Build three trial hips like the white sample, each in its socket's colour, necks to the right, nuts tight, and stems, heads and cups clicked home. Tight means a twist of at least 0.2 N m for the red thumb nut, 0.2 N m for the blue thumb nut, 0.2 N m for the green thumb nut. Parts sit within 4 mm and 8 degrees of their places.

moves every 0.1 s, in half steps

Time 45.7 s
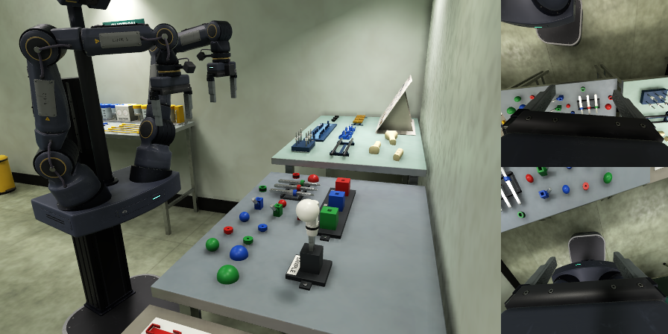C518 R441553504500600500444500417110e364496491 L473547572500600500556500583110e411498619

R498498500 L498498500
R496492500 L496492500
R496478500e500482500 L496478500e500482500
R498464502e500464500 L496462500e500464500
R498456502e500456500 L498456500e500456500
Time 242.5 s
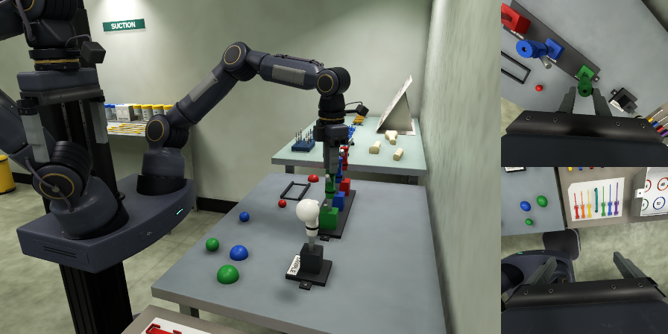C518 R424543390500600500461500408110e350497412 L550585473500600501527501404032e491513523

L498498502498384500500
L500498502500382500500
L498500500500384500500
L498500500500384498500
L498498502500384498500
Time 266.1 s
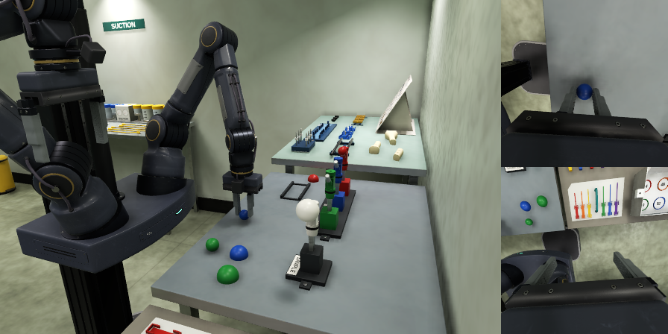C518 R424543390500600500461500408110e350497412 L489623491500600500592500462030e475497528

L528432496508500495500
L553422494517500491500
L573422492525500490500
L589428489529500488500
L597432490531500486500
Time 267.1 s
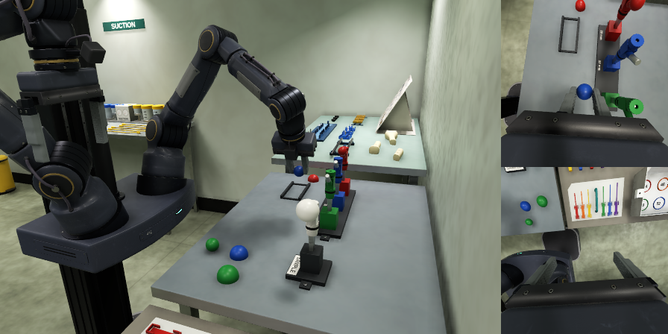C518 R424543390500600500461500408110e350497412 L533587486519587547592501462030e477502512

L603452496531500484500
L590464503527502486500
L573478510523502488500
L547496514515502493500
L523506516
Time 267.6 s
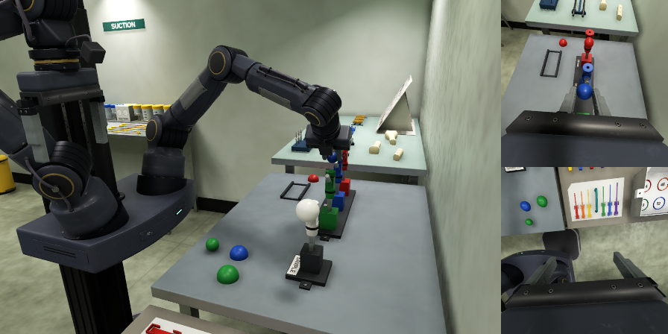C518 R424543390500600500461500408110e350497412 L555580487527571565592500462030e484514499

L509506513500500498500
hold
hold
hold
L498502502
L500504506
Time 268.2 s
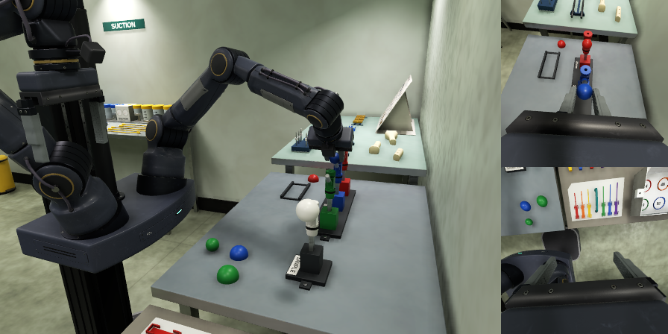C518 R424543390500600500461500408110e350497412 L556581488527571565592500462030e484515499

L501506508
L503506510
L503508510
L503508508
L501506508
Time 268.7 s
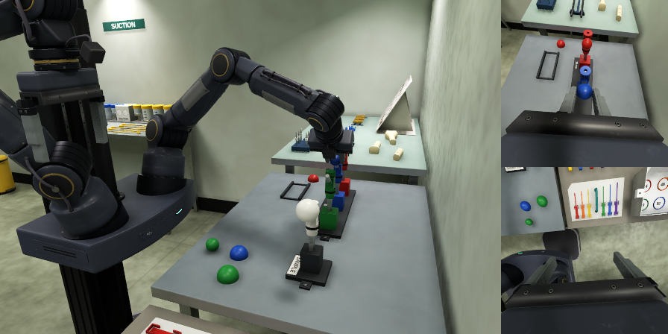C518 R424543390500600500461500408110e350497412 L557583490527571565592500462030e485515500

L501508510
L503512512
L505514514
L505516516
L505514514
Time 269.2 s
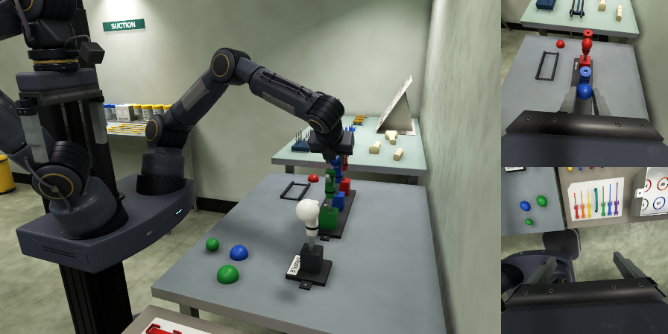C518 R424543390500600500461500408110e350497412 L558584491528571565592500462030e485516500

L505516516
L506520521
L506522523
L508524525
L510528527
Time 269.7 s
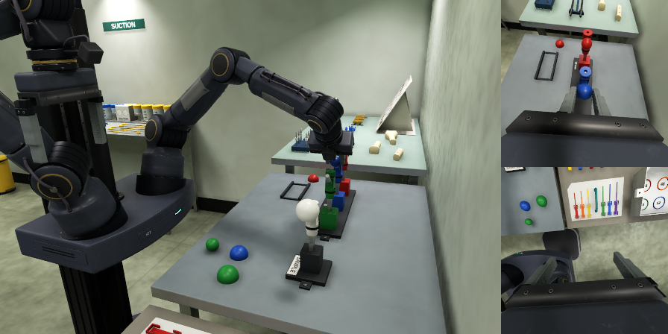C518 R424543390500600500461500408110e350497412 L558584491528571565592499461030e486515501

L512530529502500502500
L512532531
L512532531
L510528529
L510530531
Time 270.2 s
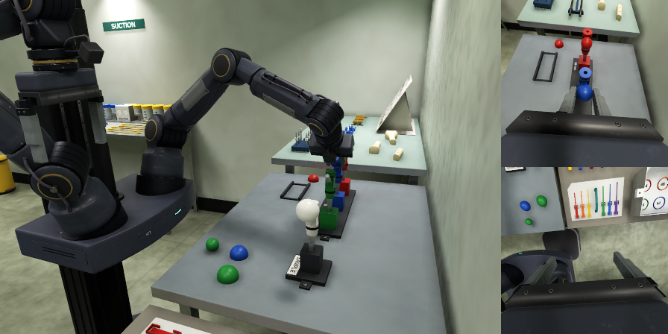C518 R424543390500600500461500408110e350497412 L558587493529571565592499461031e486516501

L510528531
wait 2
L508522525
hold
L506520523
L503514516
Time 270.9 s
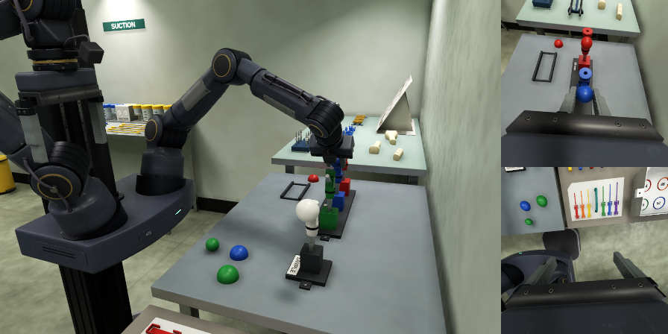C518 R424543390500600500461500408110e350497412 L559587493529571565592499461030e487516502

L501510510
L498504504
L498500502
hold
L498500504
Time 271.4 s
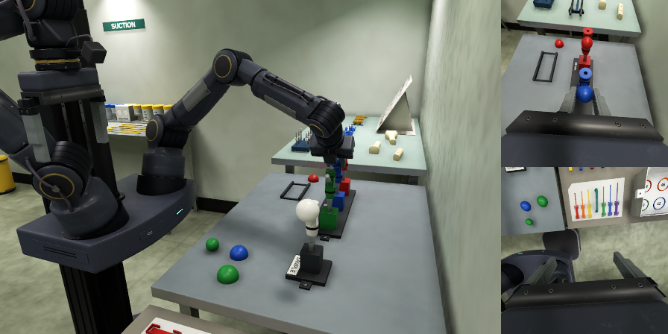C518 R424543390500600500461500408110e350497412 L559587493528571565592500461030e486516501

hold
hold
L498500502500500500516
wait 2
L496498500
hold
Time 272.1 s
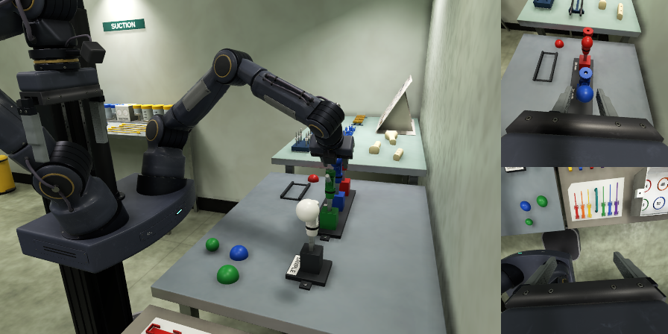C518 R424543390500600500461500408110e350497412 L558587493528571565592500461046e486516501

hold
L500500502
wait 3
L494490496
L489480483
L479464466498500502500
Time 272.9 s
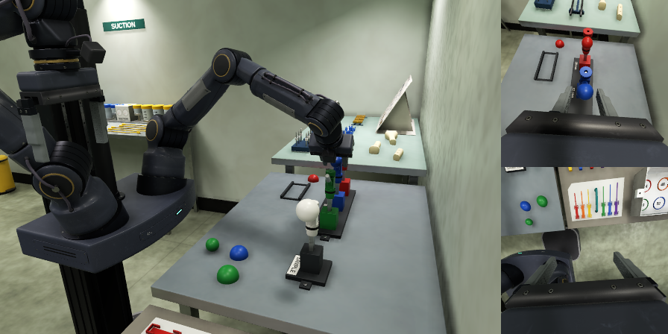C518 R424543390500600500461500408110e350497412 L558585491528571565592500461046e485515500

L464456451496500502510
L441458437492498503500
L419470431485498507500
L405490436481500509500
L396510443477500508500
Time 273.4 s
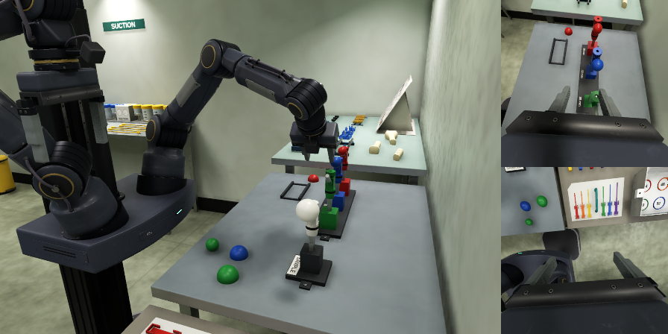C518 R424543390500600500461500408110e350497412 L540577475524578558592500461056e478509498

L392528451475500510500
L389538457473500512500
L392546465473498514500
L392552467471498514500
L394554471473500512500
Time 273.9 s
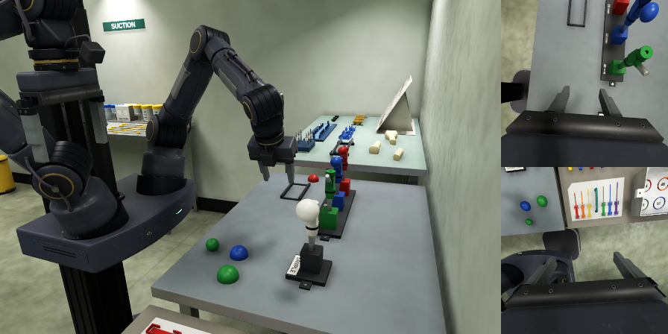C518 R424543390500600500461500408110e350497412 L512588463516591537592500462056e471501504

L394554473473500512500
L396556473473500512500
L394558471471500514500
L400556474473498512500
L402556476475498512500
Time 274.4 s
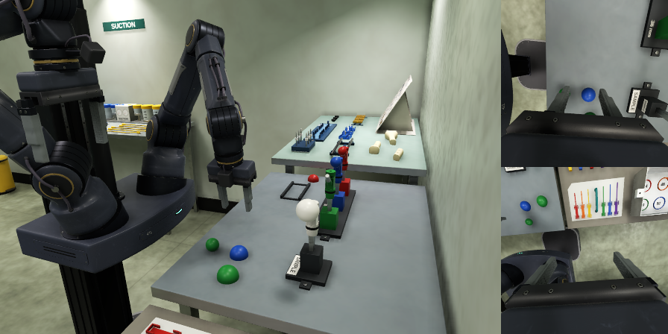C518 R424543390500600500461500408110e350497412 L484603455506599513592500462056e467497508

L417548479479500510500
L437540483483500507500
L461530491488500505500
L480520496
L494510502
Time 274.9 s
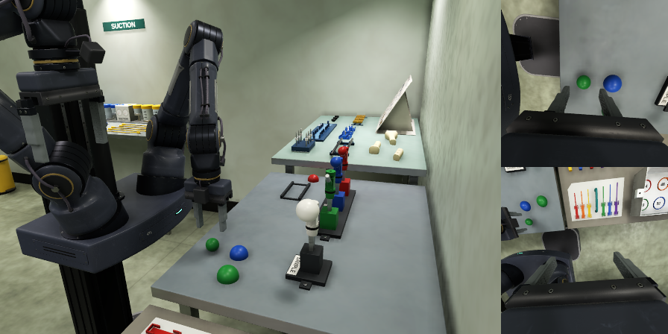C518 R424543390500600500461500408110e350497412 L469614451500600500593500462056e467498505

L498504502
hold
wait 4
L502498504
hold
hold
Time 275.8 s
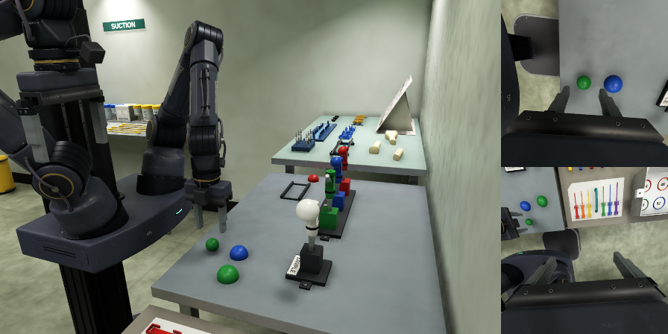C518 R424543390500600500461500408110e350497412 L469614451500600500593500462056e467498504

hold
L498506502
L496516502
L496530502498502500500
L498538502
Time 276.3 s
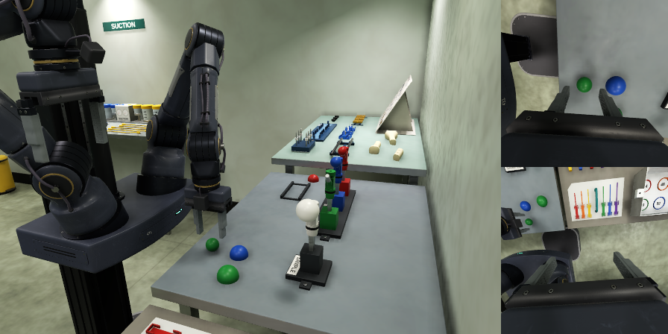C518 R424543390500600500461500408110e350497412 L469619451500600500592500461056e468500502

L498538504
L500532502500500500460
L500522502500500500460
L500514502500500500460
L498506502500500500460
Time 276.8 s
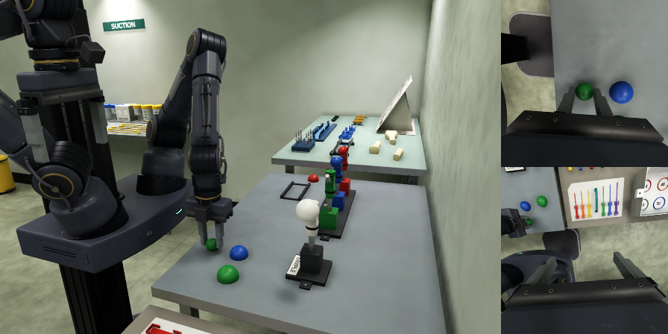C518 R424543390500600500461500408110e350497412 L469626451500600500592500461035e469503497

L498500502500500500465
hold
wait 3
L500486502
L502470502
L516444503504500496500
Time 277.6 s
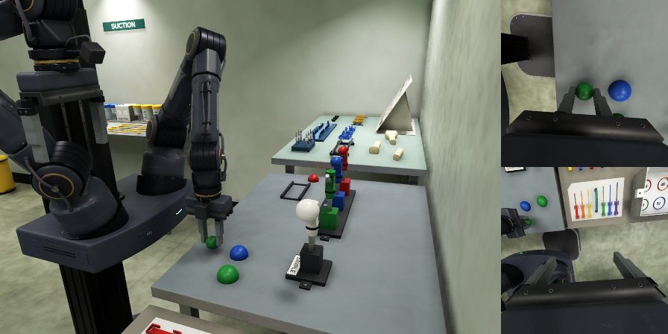C518 R424543390500600500461500408110e350497412 L469623451500600500592500461034e469502499

L536426505510500495500
L566418505519500491500
L590422507525500490500
L604426506529500486500
L608434507531500486500
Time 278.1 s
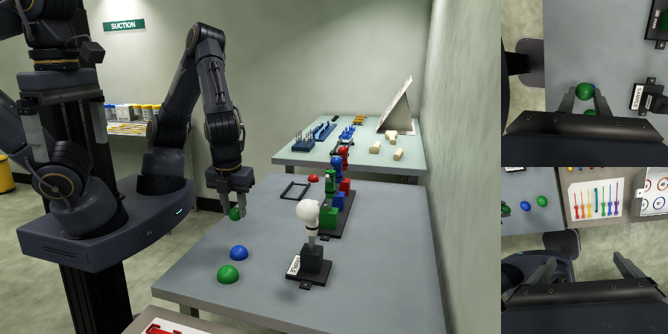C518 R424543390500600500461500408110e350497412 L488603452507598518592500461034e469500503

L610440507533500487500
L616442507533500485500
L616444507533500485500
L616444509533500485500
L615448511533500485500
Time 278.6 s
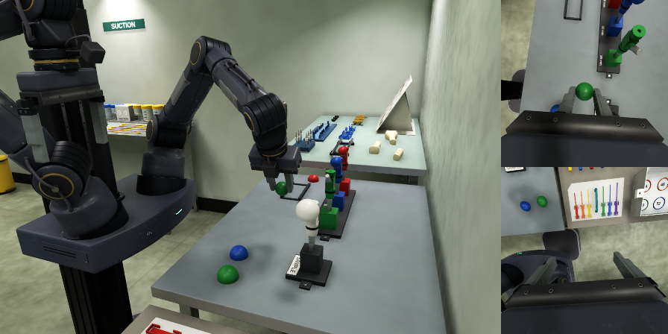C518 R424543390500600500461500408110e350497412 L519587453518587546592501462034e473510491

L613452515533500485500
L599466518527500486500
L585478521523502488500
L554494522515502491500
L527506518
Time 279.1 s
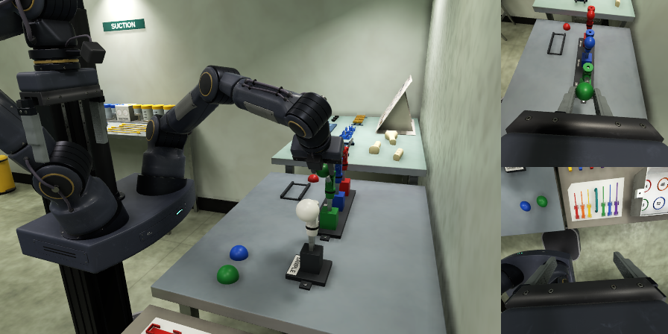C518 R424543390500600500461500408110e350497412 L543579457526572565592500462034e479526481

L509506513
L502502506500500500500
hold
hold
L500500502
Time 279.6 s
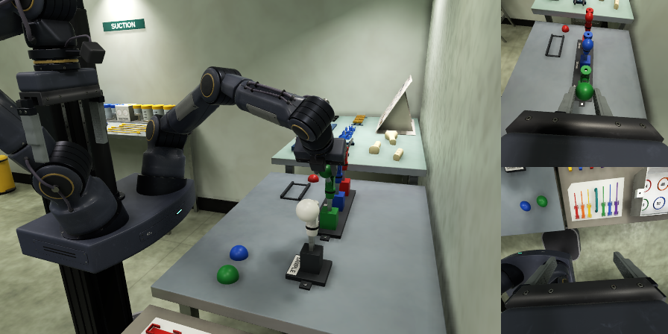C518 R424543390500600500461500408110e350497412 L544580459527571565592500462034e479526481

L500504504
L501506508500502498500
L501506510
L501506510
L501508510
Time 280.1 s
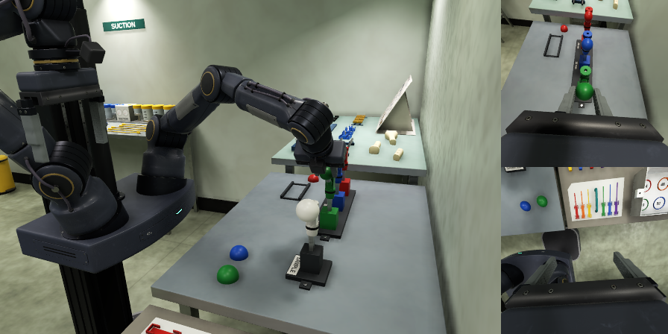C518 R424543390500600500461500408110e350497412 L545582460528571565592499461034e480525482

L501506510
L503506510
L503510512
L505512514
L505512514
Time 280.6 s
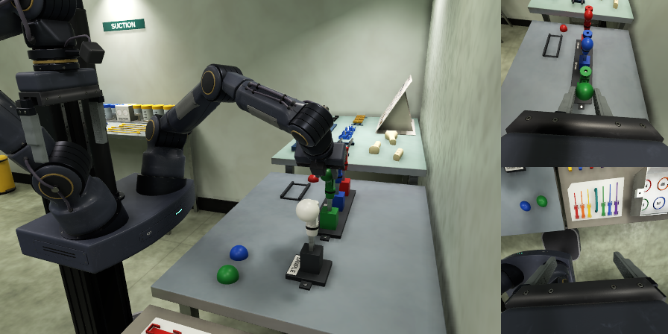C518 R424543390500600500461500408110e350497412 L545584461528570565592499461034e480525483

L503510514
L505514516
L507516519
L508520521
L508522523
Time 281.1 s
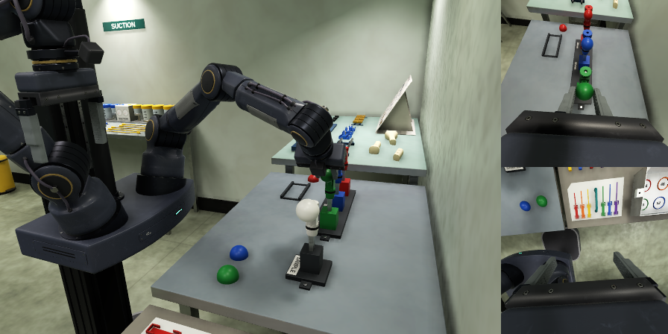C518 R424543390500600500461500408110e350497412 L545584462529570565592499461034e480525483

L510524525
L508522525
L510526527
L512530529
L500500504
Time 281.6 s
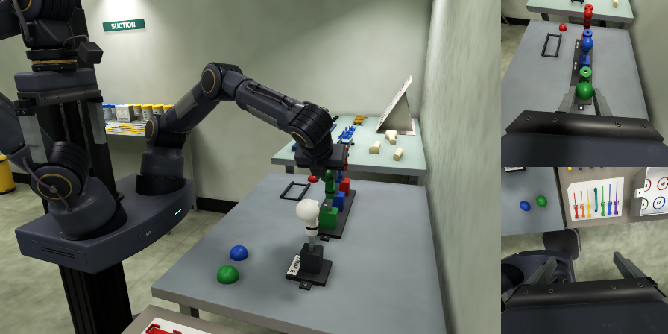C518 R424543390500600500461500408110e350497412 L546585462529571565592499461034e481524484

hold
L502500504498500500500
hold
L501500508
hold
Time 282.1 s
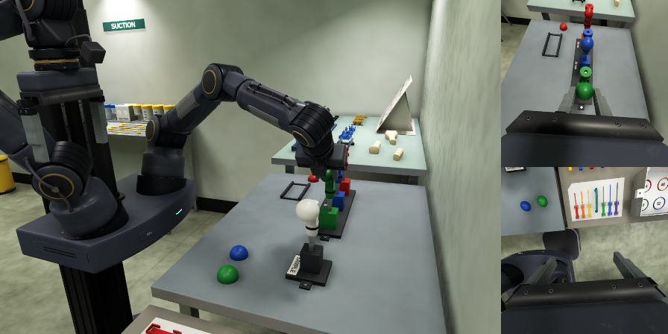C518 R424543390500600500461500408110e350497412 L546585462528571564592499461034e480525484

L500500506502500500516
hold
L500500504
hold
hold
hold
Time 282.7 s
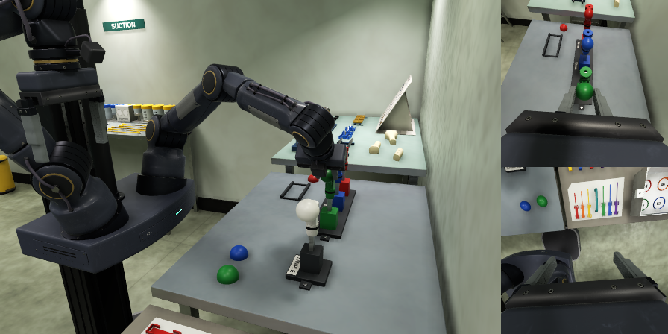C518 R424543390500600500461500408110e350497412 L546585462528571565592500461034e480525483

hold
hold
hold
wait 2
L498488500
L498476502498500500500
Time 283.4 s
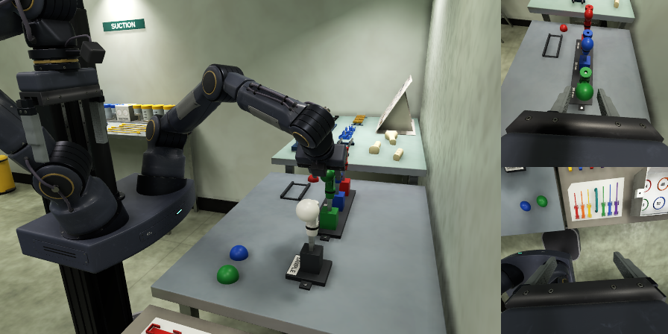C518 R424543390500600500461500408110e350497412 L546584462528571565592500461050e480525483

L498472520496500502500
L501472542492500503514
L504472573486500505500
L509474593481500507500
L509476609479498508500
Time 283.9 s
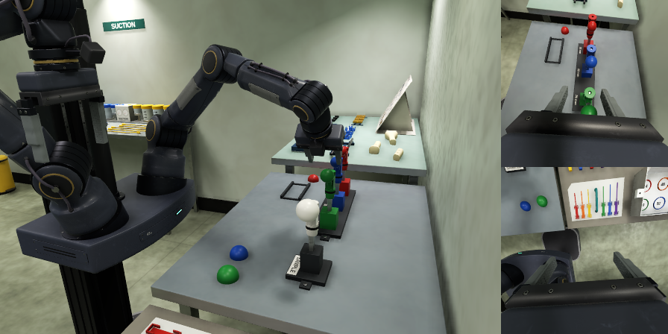C518 R424543390500600500461500408110e350497412 L547577476525577558592499461064e480511498

L509482611479498510500
L511486615479500510500
L511494617479500508500
L509504617479500508500
L509514615479500508500
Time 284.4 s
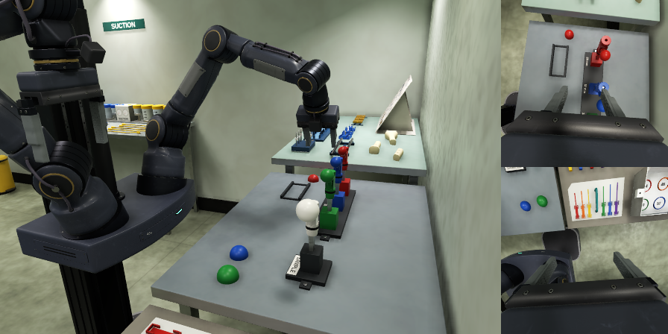C518 R424543390500600500461500408110e350497412 L550575506518589542592499461064e477500525

L509526611479500510500
L509534607479500508500
L509544607479500508500
L508550601481500509500
L508560599481500509500
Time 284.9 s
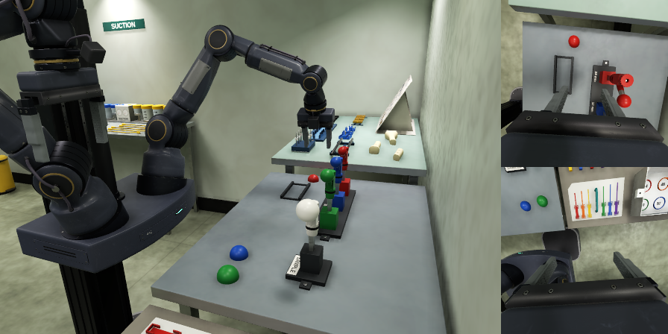C518 R424542390500600500461500408110e350497412 L552585535510597524592500461064e477500543

L509564593481500507500
L509568593483500507500
L507570591483500507500
L507572589483500507500
L507568585484500505500
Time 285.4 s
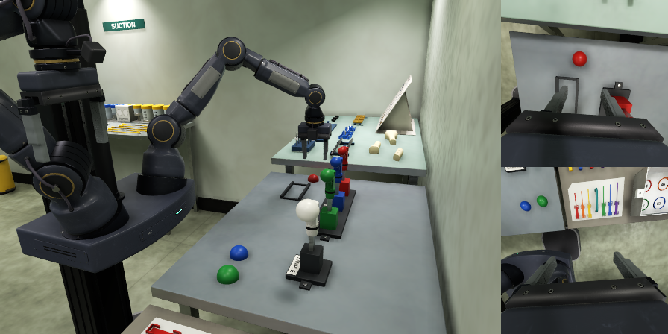C518 R424542390500600500461500408110e350497412 L555604559503600508592500461064e484508556

L506562573488500505500
L503552556490500503500
L501538534494500502500
L499524516
L498512504500500500500
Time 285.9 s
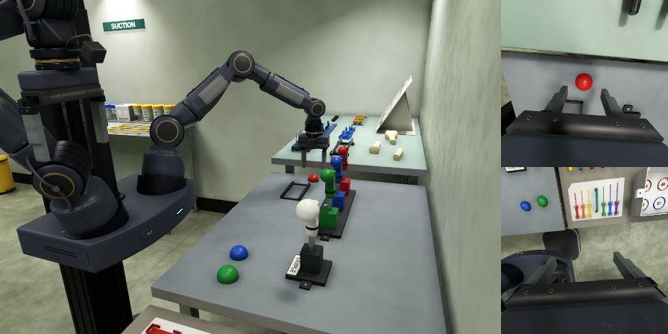C518 R424542391500600500461500408110e350497412 L556617572500600500592500462064e489518564

hold
hold
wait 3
L498496498
hold
L498498498
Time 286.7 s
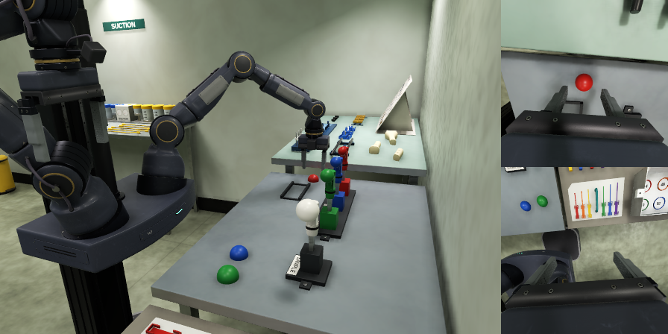C518 R424542390500600500461500408110e350497412 L556617572500600500592500461064e489518564

hold
hold
L498506502
L498514502
L498526502
L498536502
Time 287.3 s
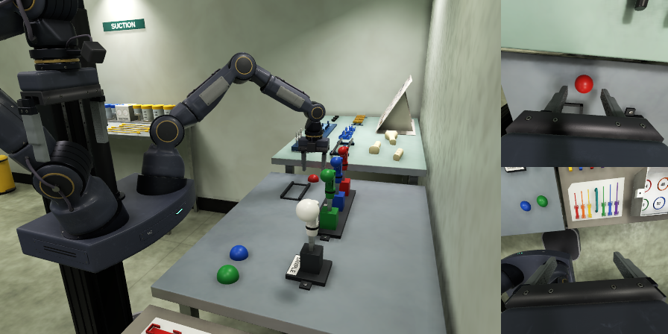C518 R424542390500600500461500408110e350497412 L556621572500600500592500461064e490520565

L496538500
L498530500500500500460
L498520500500500500460
L498512500500500500460
L498504500500500500460
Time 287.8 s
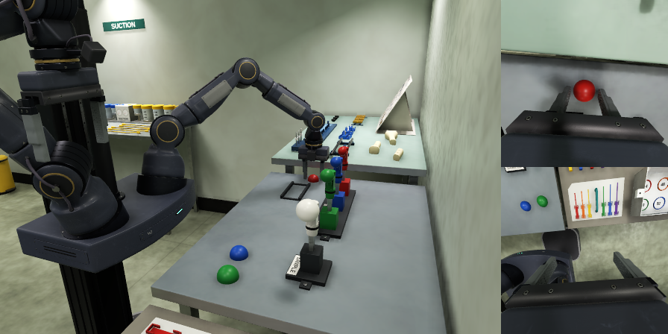C518 R424542390500600500461500408110e350497412 L556628572500600500592500461045e492524565

L498500500500498500460
L498498502500500500490
L498498502500500500490
L498498500500500500490
hold
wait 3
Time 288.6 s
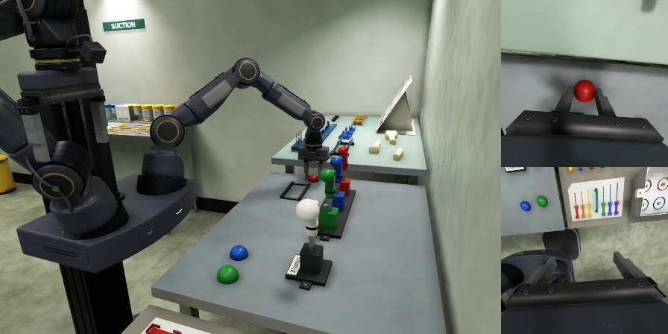C518 R424542390500600500461500408110e350497412 L556628572500600500592500462041e492524565

L498486500
L500470498
L501444490504500498500
L502420478508500497500
L505404462512500495500
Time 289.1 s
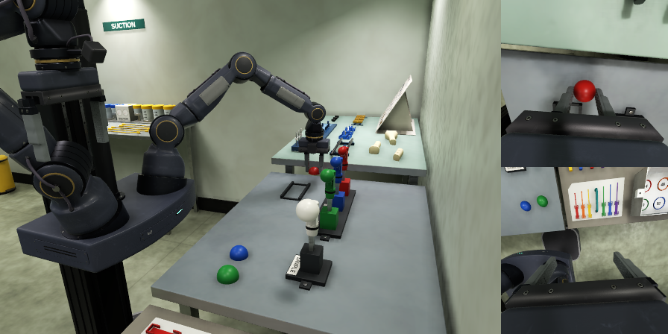C518 R424542391500600500461500408110e350497412 L556618570501600503592500462041e489517562

L506396450517500493500
L507396444519500491500
L509394441521500492500
L509398437523500492500
L511402435523500492500
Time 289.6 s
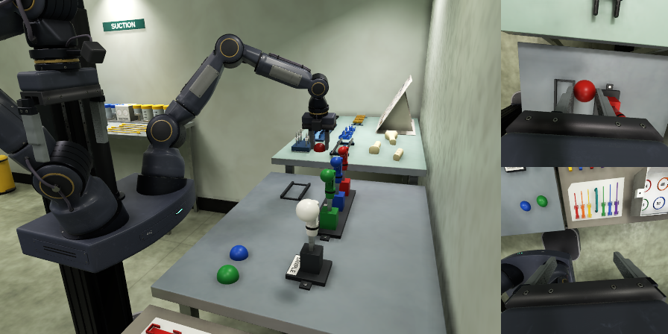C518 R424543390500600500461500408110e350497412 L559590555508598520592500462041e481504550

L512410427525500490500
L513420419529500488500
L514444405533500487500
L516466399535500485500
L518496397535500485500
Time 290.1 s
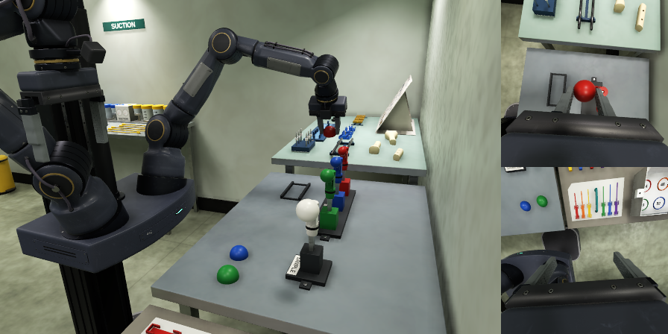C518 R424543390500600500461500408110e350497412 L563572532519587546592500462041e481502532

L518520405535500485500
L518534431529500488500
L517536459521500490500
L513532487512500495500
L508522505
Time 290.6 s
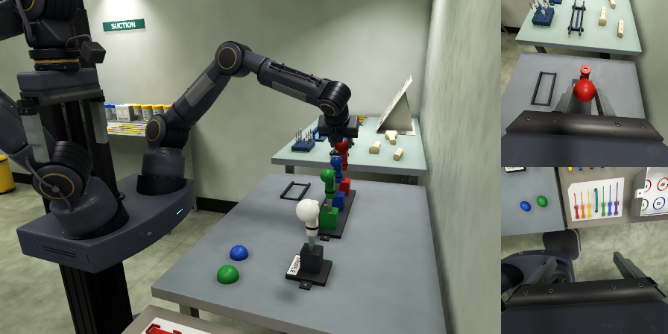C518 R424543390500600500461500408110e350497412 L568580515527571565593500462041e487512513

L503510510
L500504506
hold
hold
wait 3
L498500504
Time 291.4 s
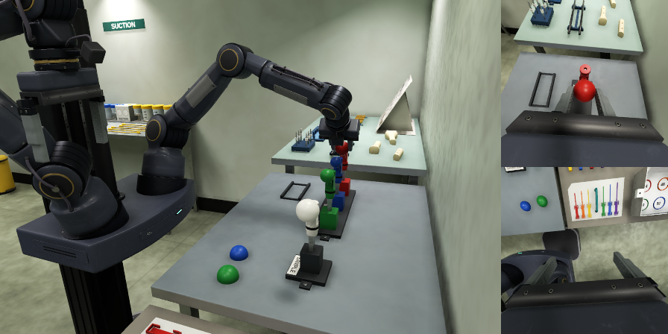C518 R424543390500600500461500408110e350497412 L568581516526571565592501462041e488512513

hold
hold
hold
L498498502500500498500
L498498504500502498500
L498500506498502498500
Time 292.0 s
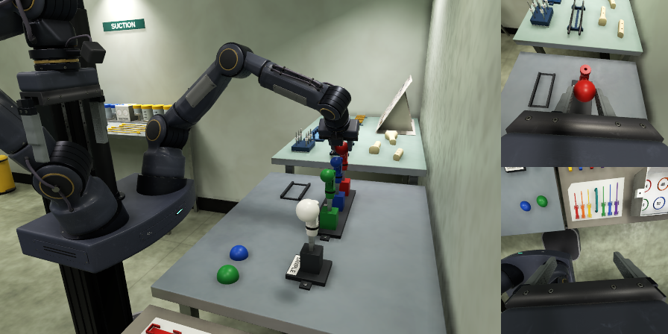C518 R424543390500600500461500408110e350497412 L568582517527571565592500461041e488512513

L499502508
L501504510
L503506510
L503508508
L501508508
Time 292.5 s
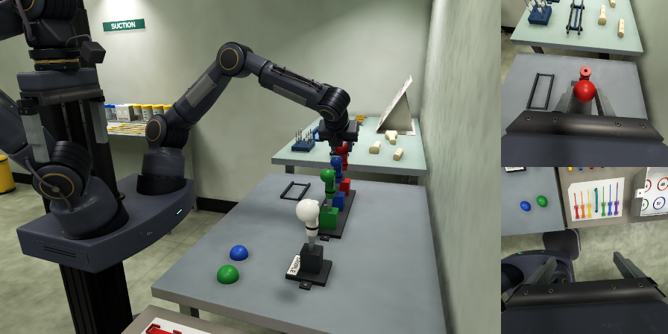C518 R424543390500600500461500408110e350497412 L569583519528571565592499461041e488512514

L501506510
L501506510
L501506508
L501506508
L501506508
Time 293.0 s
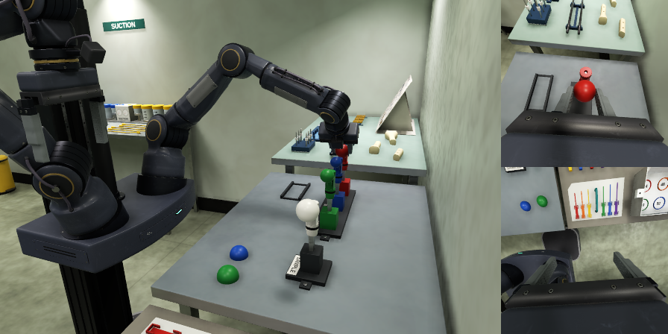C518 R424543390500600500461500408110e350497412 L570585520528571565592499461041e489512515

L503510512
L505512514
L505516516
L506520521
L508522523
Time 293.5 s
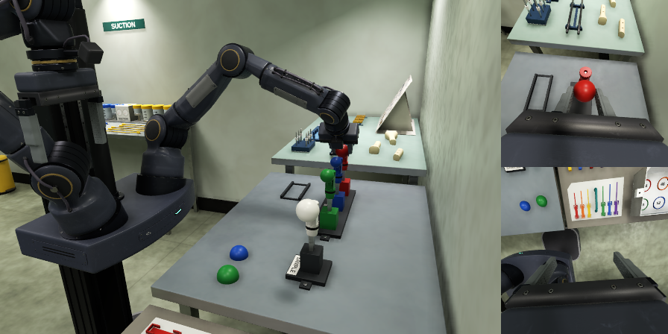C518 R424543390500600500461500408110e350497412 L570585520528571565592499461041e489513515

L508526527
L510528527
L502502504
hold
hold
